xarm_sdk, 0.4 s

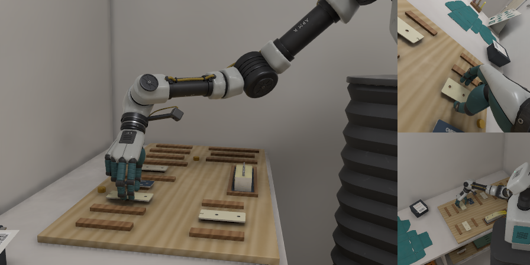R 459 -472 41, 2 2 -100, 78 62 2, 49, tips 15 15 125, 24 79 126, 7 79 126, -10 40 66, -21 39 60. Base. Camera 907 210 341, -68 -71 -20, -72 69 2
arm.set_servo_cartesian([458.8, -472.3, 40.7, 178.7, -0.1, 128.3])
arm.set_gripper_position(434)
arm.move_thumb(15.4, 14.9, 124.5)
arm.move_index(24.1, 78.5, 125.8)
arm.move_middle(6.6, 79.2, 125.5)
arm.move_ring(-9.7, 40.1, 66.1)
arm.move_little(-21.3, 39.3, 59.9)
base.move(0.0, 0.0, 0.0)

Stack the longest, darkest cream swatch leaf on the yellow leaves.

arm.set_servo_cartesian([458.7, -472.2, 31.9, 178.6, 0.0, 128.3])
arm.set_gripper_position(432)
arm.move_thumb(15.4, 14.7, 124.5)
arm.move_index(24.0, 78.8, 125.7)
arm.move_middle(6.5, 79.3, 125.5)
arm.move_ring(-9.8, 40.1, 65.8)
arm.move_little(-21.3, 39.4, 59.3)
base.move(0.2, 0.0, 0.0)
